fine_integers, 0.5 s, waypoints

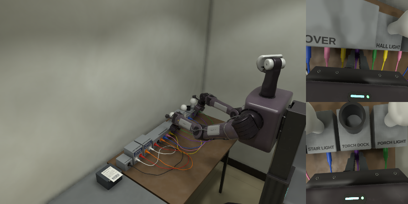R 671 -404 49, 34 0 -94, 0 -100 0, 10. L 673 -76 48, 34 -29 -89, 0 -95 31, 11. Base. Camera -183 1228 1132, 56 -68 -47, -77 -63 -1
67139,-40443,4860,30942,-10,5436,1021,67284,-7572,4824,27904,727,4892,1054,0,0,0

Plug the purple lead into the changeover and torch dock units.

67161,-40431,4867,30935,20,5492,2521,67467,-7566,4879,27887,742,4967,2554,-13,-6,-1
